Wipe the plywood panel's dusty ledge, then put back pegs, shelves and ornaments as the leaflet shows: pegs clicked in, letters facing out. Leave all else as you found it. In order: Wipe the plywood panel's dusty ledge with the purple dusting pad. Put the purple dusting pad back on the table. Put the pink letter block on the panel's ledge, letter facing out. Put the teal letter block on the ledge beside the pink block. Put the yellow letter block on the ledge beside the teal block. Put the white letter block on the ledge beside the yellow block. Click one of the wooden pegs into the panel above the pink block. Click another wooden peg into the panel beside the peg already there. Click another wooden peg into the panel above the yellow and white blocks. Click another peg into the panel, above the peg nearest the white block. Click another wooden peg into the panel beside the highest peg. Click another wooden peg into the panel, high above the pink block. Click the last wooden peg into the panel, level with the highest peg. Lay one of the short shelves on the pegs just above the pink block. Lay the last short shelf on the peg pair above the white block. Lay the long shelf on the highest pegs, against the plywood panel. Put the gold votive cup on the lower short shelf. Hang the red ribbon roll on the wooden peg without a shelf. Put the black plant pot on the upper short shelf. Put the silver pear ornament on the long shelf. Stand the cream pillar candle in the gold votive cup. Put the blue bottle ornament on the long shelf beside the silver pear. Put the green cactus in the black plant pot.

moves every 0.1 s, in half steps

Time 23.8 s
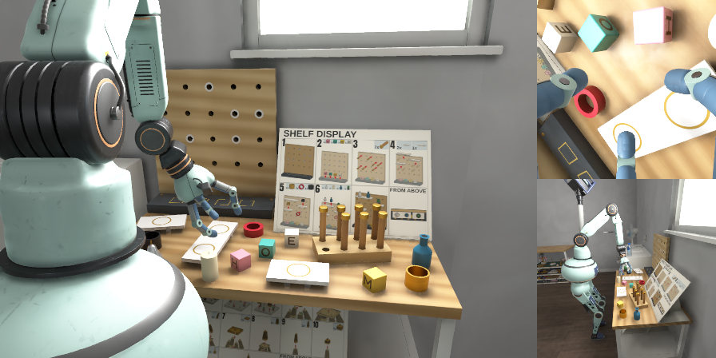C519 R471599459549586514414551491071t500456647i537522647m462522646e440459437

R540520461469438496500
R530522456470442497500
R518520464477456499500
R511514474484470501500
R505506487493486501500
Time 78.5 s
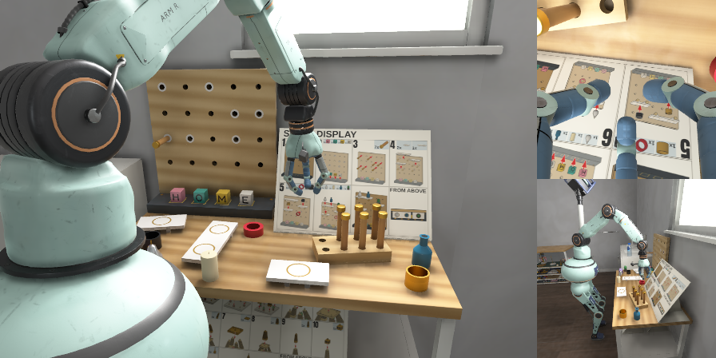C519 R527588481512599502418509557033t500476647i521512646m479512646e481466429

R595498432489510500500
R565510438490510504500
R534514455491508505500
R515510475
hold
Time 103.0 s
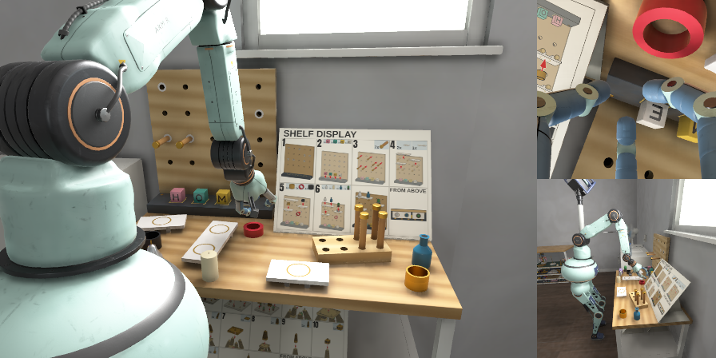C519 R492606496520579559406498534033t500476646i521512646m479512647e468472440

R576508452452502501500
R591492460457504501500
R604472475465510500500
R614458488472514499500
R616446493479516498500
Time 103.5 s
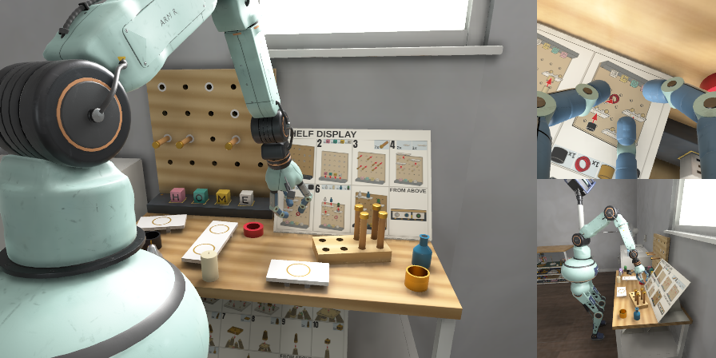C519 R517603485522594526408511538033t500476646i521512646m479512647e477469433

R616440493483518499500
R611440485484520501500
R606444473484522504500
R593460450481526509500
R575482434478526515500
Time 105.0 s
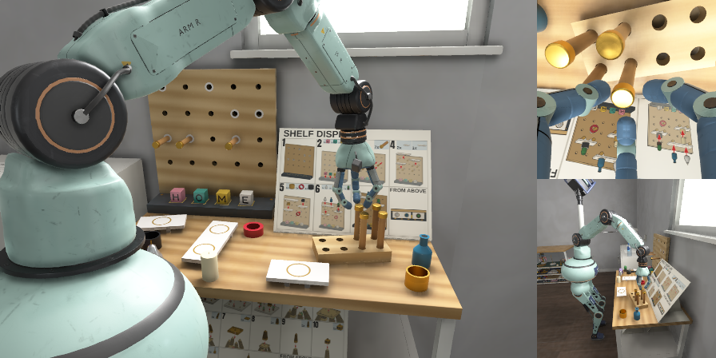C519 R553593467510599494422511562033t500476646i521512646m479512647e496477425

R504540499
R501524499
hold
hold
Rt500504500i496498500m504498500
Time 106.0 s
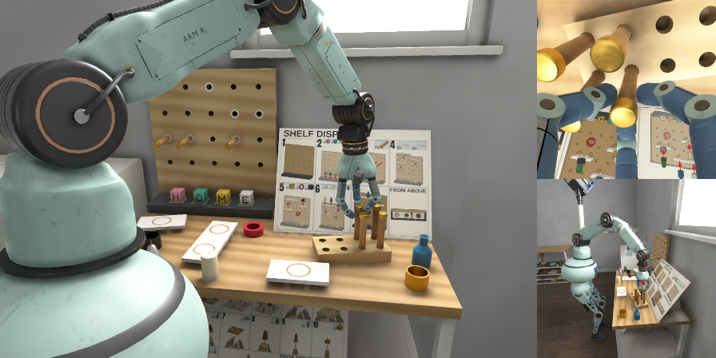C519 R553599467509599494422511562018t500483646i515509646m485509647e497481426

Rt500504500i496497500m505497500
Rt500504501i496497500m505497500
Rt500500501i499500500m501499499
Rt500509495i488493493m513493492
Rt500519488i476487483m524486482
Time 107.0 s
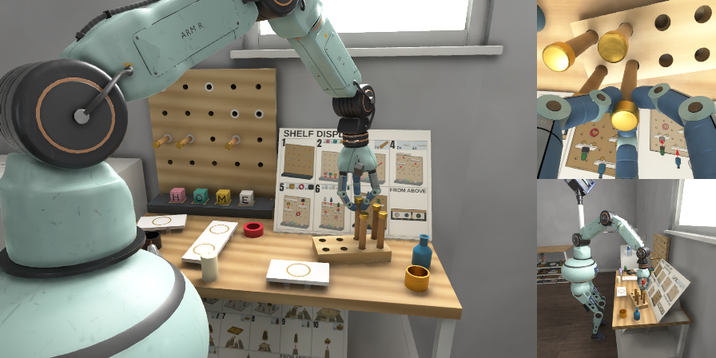C519 R553593467509599494422511562009t500487645i511507646m490507646e496478425

R493436507
R478422526506502500500
R463408548514502501500
R452406560518502502500
R446410566521502502500
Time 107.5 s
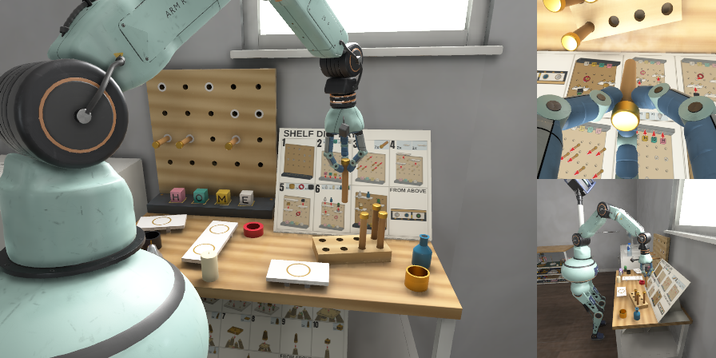C519 R545570479509599505423504564009t500487645i511507646m490507646e488464423

R442412567521502502500
R439414567522504504500
R436414570527504505500
R436418567527504505500
R431418567528504507500
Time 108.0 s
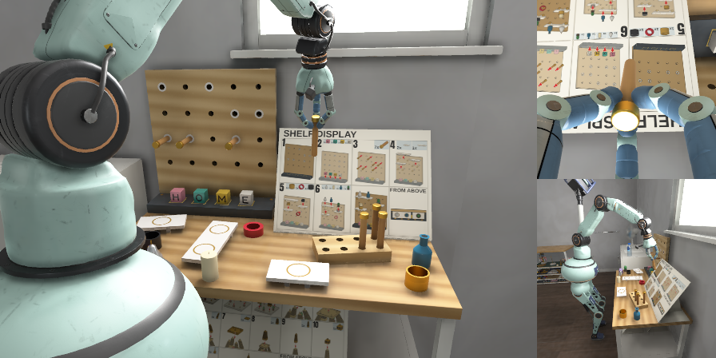C519 R528547498507596527426487566009t500487645i511507646m490507646e476452419

R427422562528504507500
R421426562529506508500
R414440557528508510500
R406476551527510508500
R402520541522512504500
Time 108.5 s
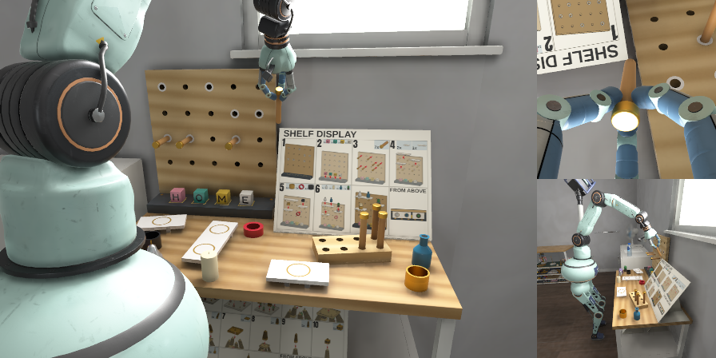C519 R504533514504586550432466565009t500487645i511507646m490507646e463443414

R424568518513512496500
R449602498506510489500
R468622480504508480500
R481620471504504472500
R486608467507500469500
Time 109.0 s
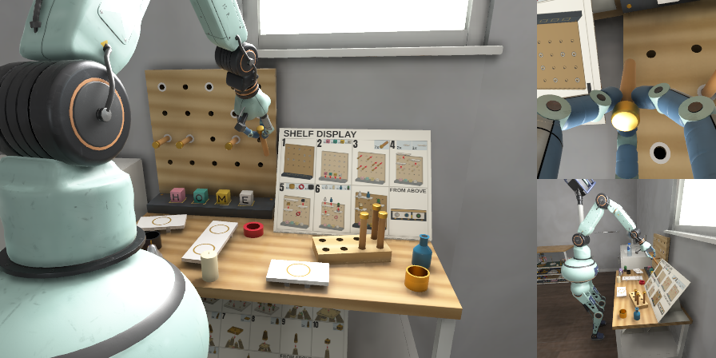C519 R493561511521581555431473567009t500487645i511507646m490507646e458446421

R486592467511498471500
R487572471515498472500
R487554474519496474500
R481532479524494475500
R478512485528494477500m528482477
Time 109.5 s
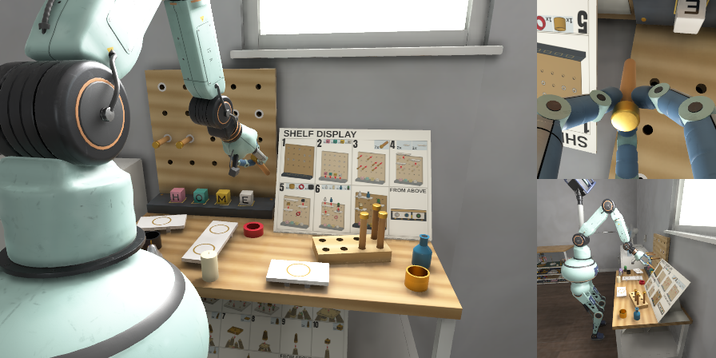C519 R489575505536563569423479560009t500487645i511507646m490507646e456455430

R471496492533490477500
R465478500539488480500
R454452515546482482500
R446432530550478484500
R445420537550476486500
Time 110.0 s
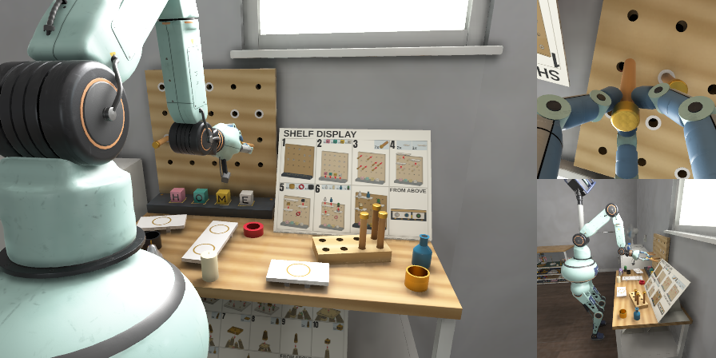C519 R477563509532525591412473538009t500487645i511507646m490506646e453461437

R446420536547476489500
R459436529537482493500
R472454520524486497500
R485476511513492499500
hold
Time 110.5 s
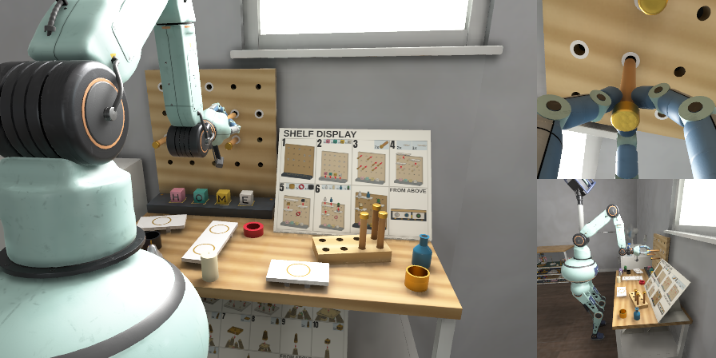C519 R469550515520502598407470520009t500487645i511507646m490506646e452463438

R500500503501500499500
R501498501
hold
R501500504
R501500510501500499500
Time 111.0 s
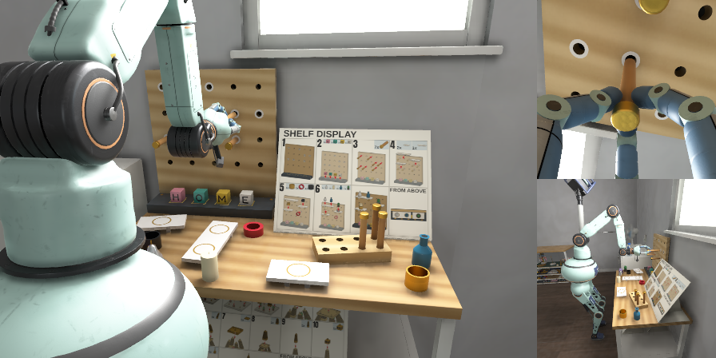C519 R469550516520501598407470520009t500487645i511507646m490506646e452463439

R501500513
R502502511503500500500
R501502510
R502500511
R502500511
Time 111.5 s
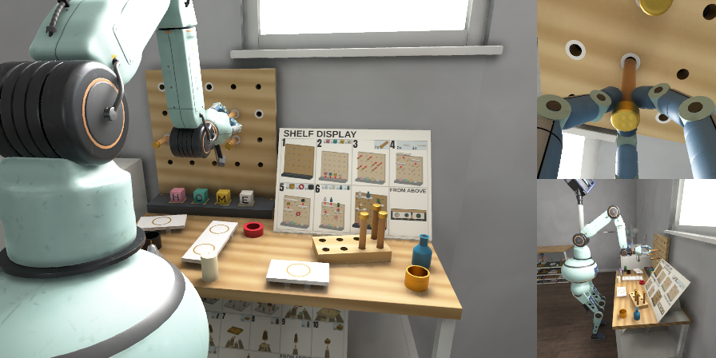C519 R469550519520500598407470519009t500487645i511507645m490506646e452465440

R502500511i471482476
R501500510
R501500510
R502500511
R502500514
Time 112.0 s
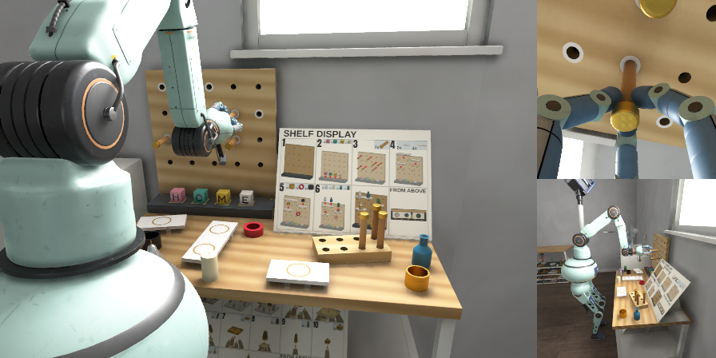C519 R470550521520500598407470519009t500487645i511507645m490506646e452466440

R501500516
R501500516
R502498514500502500500
R504498516
R505500520
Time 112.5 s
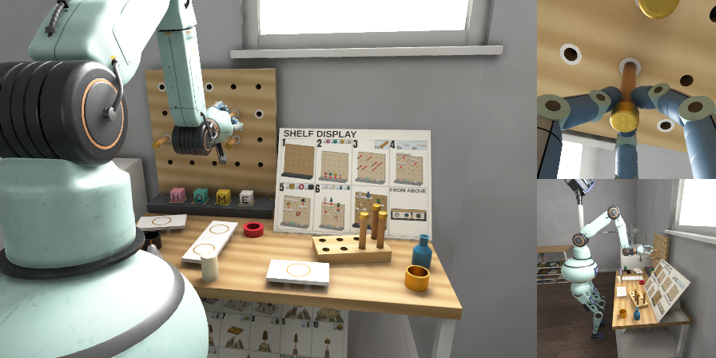C519 R470550523521500598407470520009t500487645i511506645m490506645e452466440

R505500523
R503500524
R503498521
R505498523i471484477m529483476
R501502504500500500500
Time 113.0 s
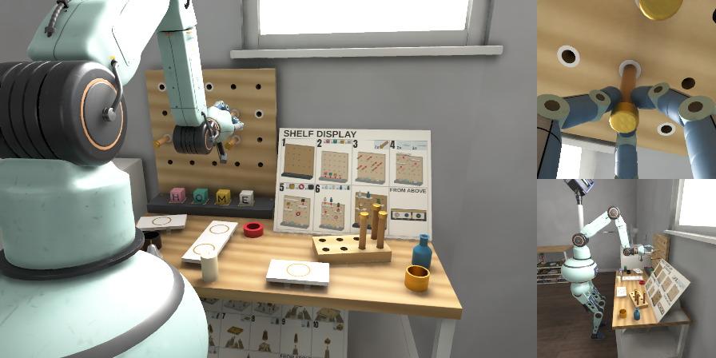C519 R470550525521500598407470520009t500487645i511506645m490506645e452467441

hold
hold
hold
hold
hold
R500498500
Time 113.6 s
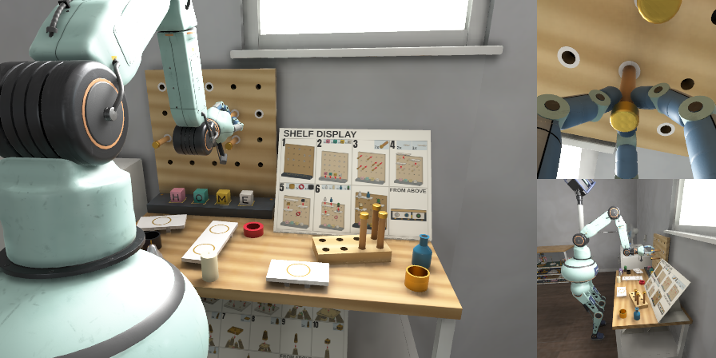C519 R470550525521500598407470520009t500487645i511506645m490506645e452467441

R500498494
hold
hold
Rt500518490i477487484m523487483
Rt500506497i492495495m508495495
Rt500499500i501500500m499500500
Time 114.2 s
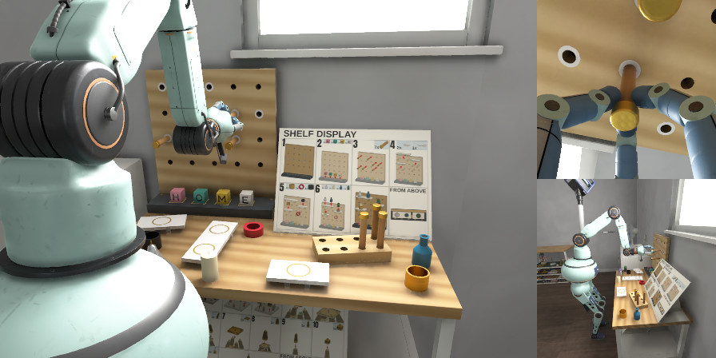C519 R470550524521500598407470520011t500486645i512507646m489507646e452466441

Rt500497500i502501500m498501500
Rt500495500i504502500m496502500
Rt500491500i507504500m491505500
Rt500493501i507504501
Rm494503501
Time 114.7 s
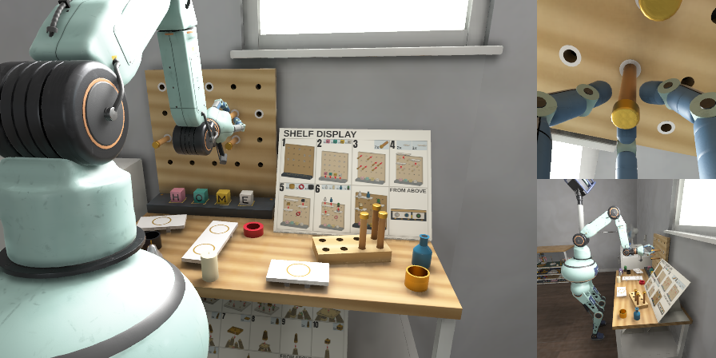C519 R470550524521500598407470520029t500477646i519511646m481511646e452466440

R499500496
R495498480
R494500462
R502508449496502498500
R518520448489506500500
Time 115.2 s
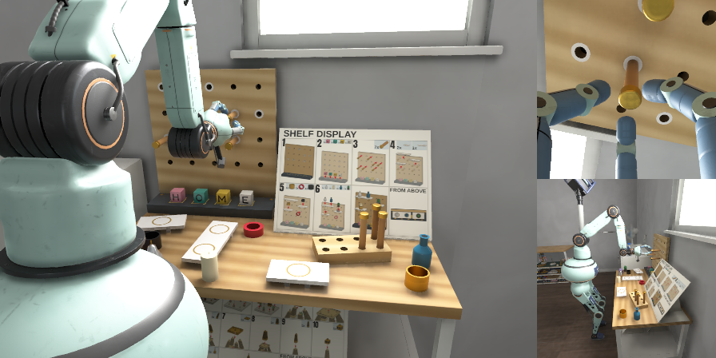C519 R470551515523503597407471522032t500476646i521512647m479512647e452464439

R550542462477514499500
R580564478467520500500
R598576483460522501500
R600576484456520502500
R600578479453520505500
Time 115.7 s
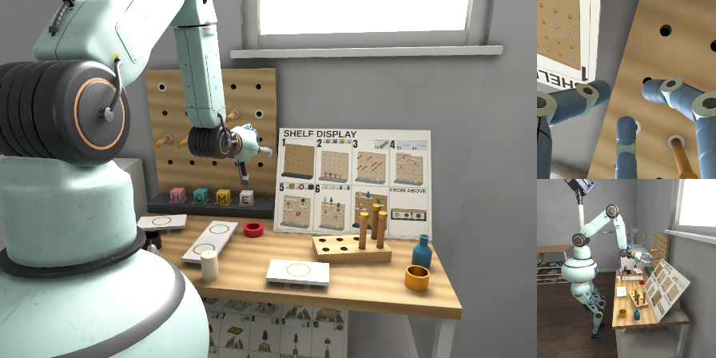C519 R493570509538533586413482546032t500476646i521512647m479512647e460464437

R599578471450518508500
R596572463449514512500
R592564456450514514500
R593554450450512516500
R588540451453508516500
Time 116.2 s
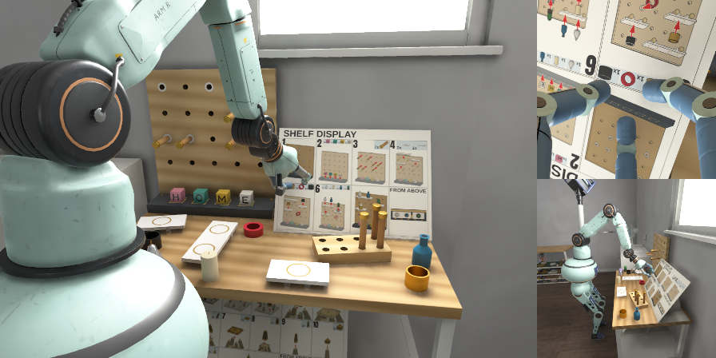C519 R519589496541571557421497561032t500476646i521512647m479512647e472465433

R590522450457506518500
R590506450461506520500
R590488447462504521500
R587478441465502521500
R585472427468500524500
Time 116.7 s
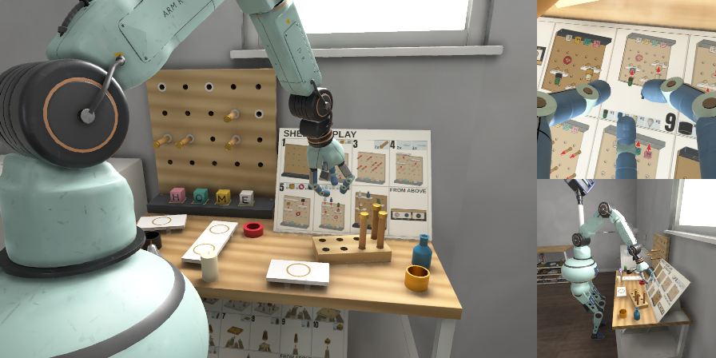C519 R543588481527592528422504563032t500476646i521512647m479512647e485464425

R576472417468500527500
R560484406468500530500
R544504403470500530500
R523518422478500526500
R506524445485500519500
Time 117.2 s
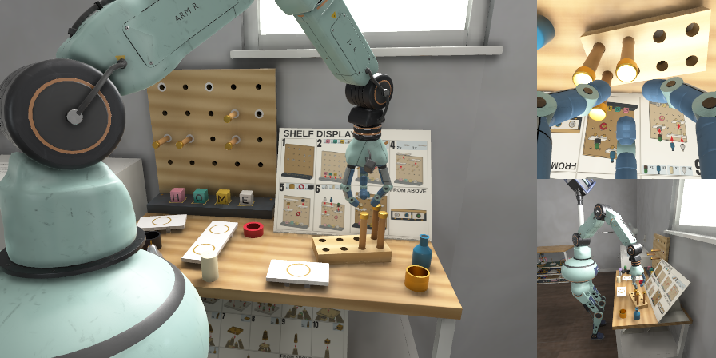C519 R554587457502600504422499562032t500476646i521512647m479512647e497468417

R500516473493500510500
R500506492
hold
hold
R499520501
R497540503
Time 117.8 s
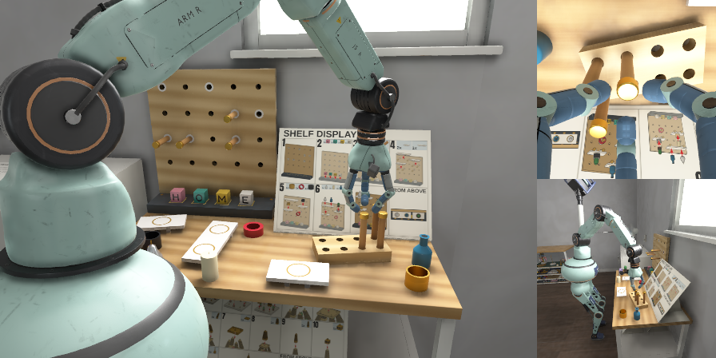C519 R554590455500600502422498562032t500476646i521512647m479512647e500471417

R498546504
R500540503
R500524500
hold
hold
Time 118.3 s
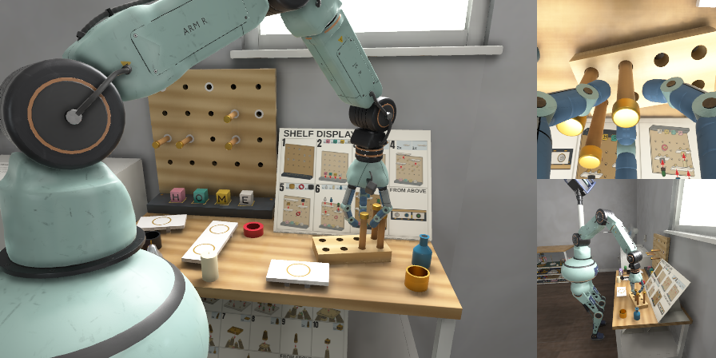C519 R554598456500600502422498562032t500476646i521512647m479512647e502476419

Rt500504500i495497500m505498500
hold
Rt500504500m505497500
Rt500504500i495497500m505497500
Rt500504500i495497500m505497500
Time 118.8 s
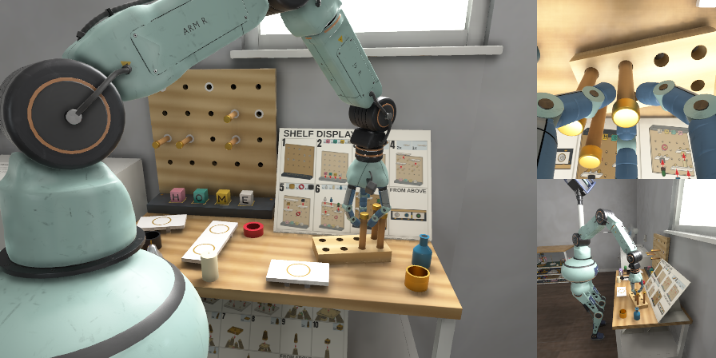C519 R554598456500600502422498562019t500482646i515508647m485509647e502476419

Rt500504500i495497500m505497500
Rt500504500i495497499m505497499
Rt500502500m503498499
Rt500509496i487493493m512493493
Rt500518489i476487483m523486483
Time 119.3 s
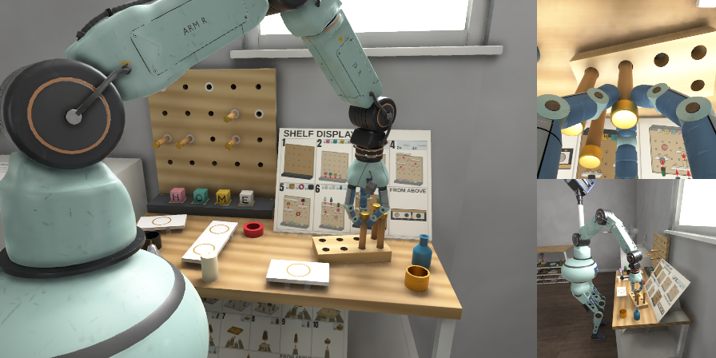C519 R554598456500600502422498562011t500485646i511506647m489506647e502476419

R500498500t500525484i469482474m531482474
R500482500
R500460500
R498444504
R495442513504504496500
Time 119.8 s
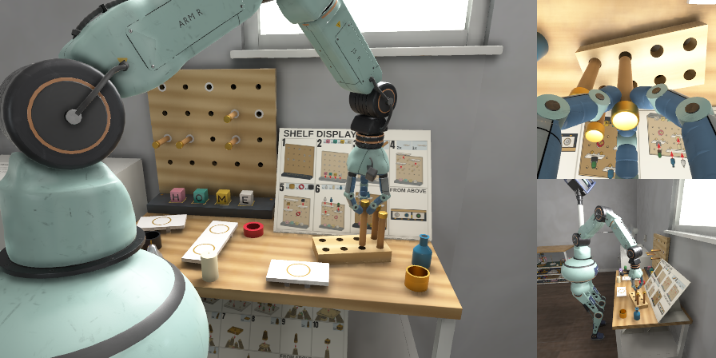C519 R554589456500600503422499563009t500486645i510506646m490506646e500471417

R488462543519514488500
R484488572532522479500
R493502572537526472500
R506504557532526467500
R515498540530524464500
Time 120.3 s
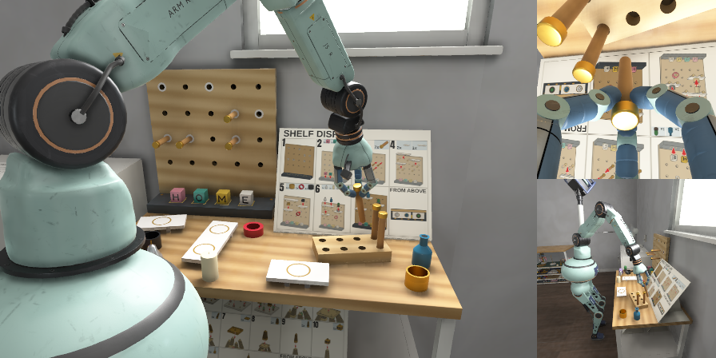C519 R554587473526593527436496577009t500486645i510506646m490506646e492464419

R521488529530522462500
R522478518529520460500
R519472512527520459500
R514460512527516456500
R507452507527514456500
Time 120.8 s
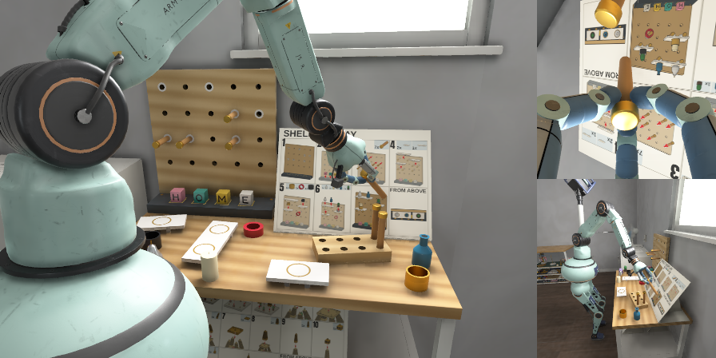C519 R560578478563567541448497585009t500486645i510506646m490506646e487462421

R494444511527508456500
R481436518527500456500i471482475m529482476
R461430531526490457500
R439428546527480459500
R421436556527470464500
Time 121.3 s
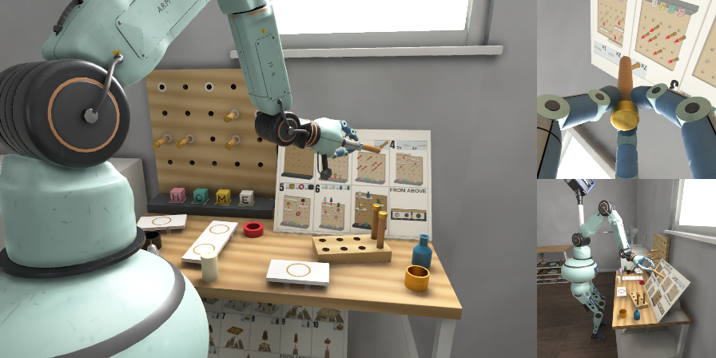C519 R550559486576527559440496580009t500486645i510506646m490506646e480461425

R407446561524464470500
R399462558521462478500
R390474555518458487500
R386486551514456492500
R384494545513458496500
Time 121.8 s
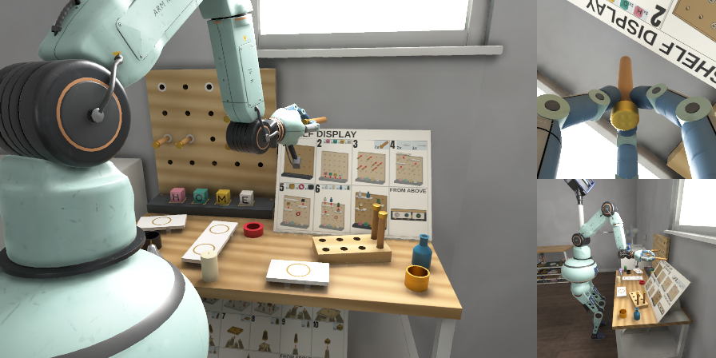C519 R521550501553506585415495553009t500486645i510506646m490506646e474462430

R381502542510456499500
R382504538508456500500
R395504531507462502500
R411502528504466502500
R433502521501472501500
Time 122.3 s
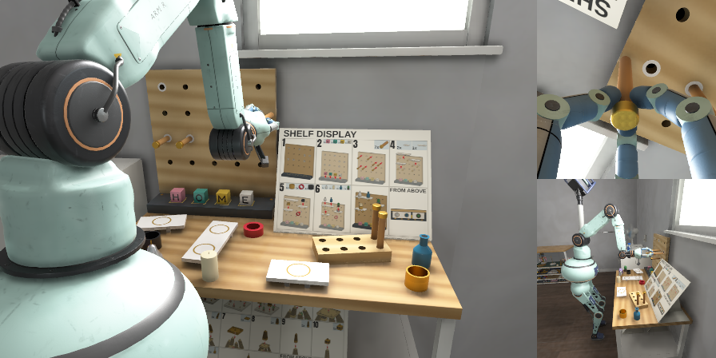C519 R492550510522500598403491522009t500486645i510506646m490506646e469464434

R450502514501480501500
R474502507501488501500
R490502504
hold
hold
hold
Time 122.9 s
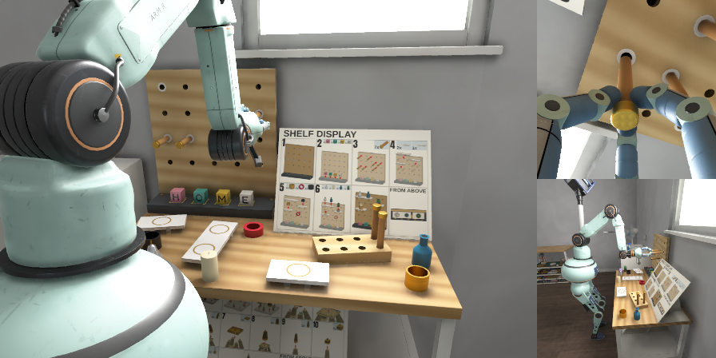C519 R487550512515500599402490515009t500486645i510506646m490506646e468465435

R501500504
R500500508m528481476
R500502511501500499500
R500502511
R501500513
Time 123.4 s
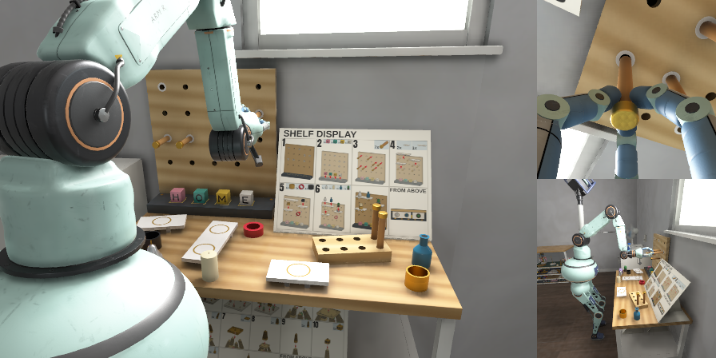C519 R487550514515499599401491514009t500486645i510506646m490506646e468466436

R501498513501502501500
R501500510
R501500510500500500500
R502500511
R502500511
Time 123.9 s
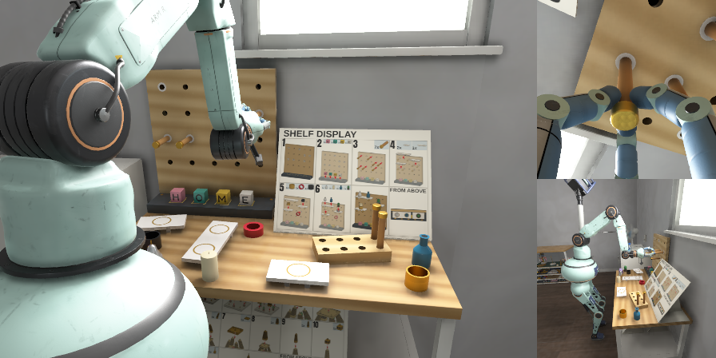C519 R488550517515499599402490515009t500486645i510506646m490506646e467467436

R502500511
R502500514
R502500517
R502500514
R502500514
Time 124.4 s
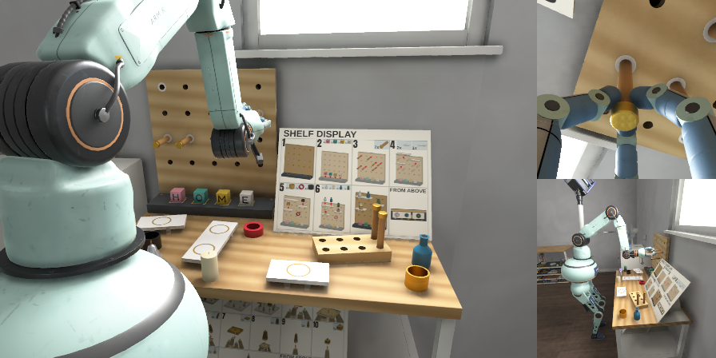C519 R488550520515499599402490515009t500486645i510506646m490506646e467467437

R502500517
R503500521
R503500524
R502502523
R503500521i471483476m529483476
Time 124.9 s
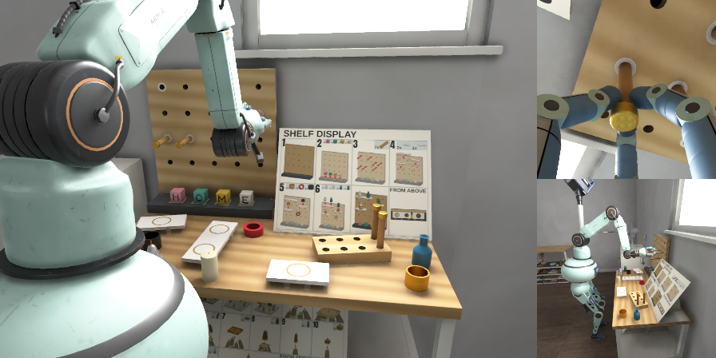C519 R488550521515499599402490515009t500486645i510506645m490506645e467468437

R503500521
R500502503
hold
hold
hold
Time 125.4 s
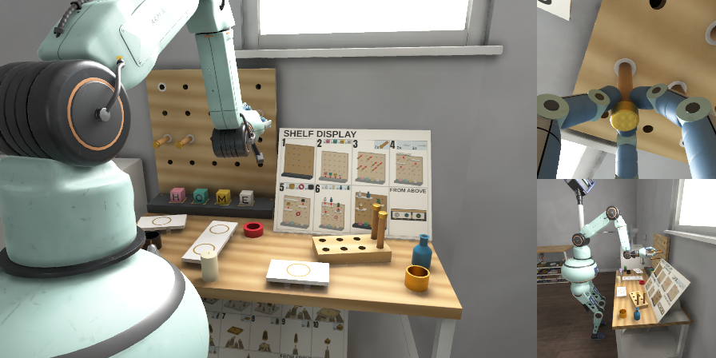C519 R488550521515499599402490515009t500486645i510506646m490506645e467468438

hold
hold
R500498500
R500498497
R500500497
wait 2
Rt500518490i477487483m523486483
Rt500506497i491495495m509495495
Rt500499500i501500500m499500500
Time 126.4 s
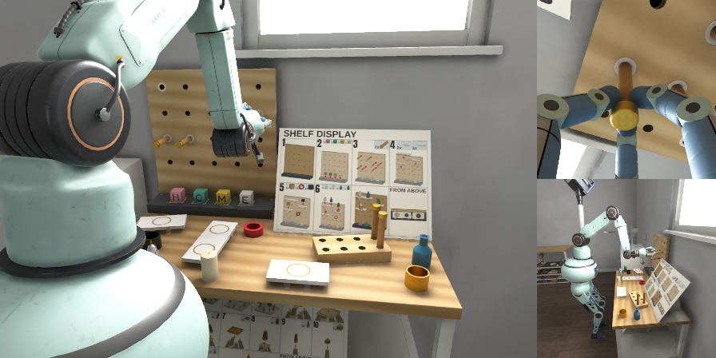C519 R488550521515499599402490515010t500485645i510506646m490506646e467468437

Rt500497500i502501500m498501500
Rt500496500i504502500m496502500
Rt500491500i509506500m491505500
Ri509505500
Rt500496501i506504501
